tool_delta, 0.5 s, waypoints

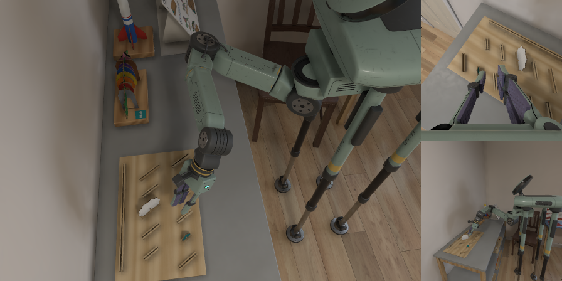R -104 927 386, -41 85 -33, -61 1 79, 24. Base. Camera 1065, -2 84 55, 100 2 0

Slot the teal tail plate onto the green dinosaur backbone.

R500452524503501497500 B500500500
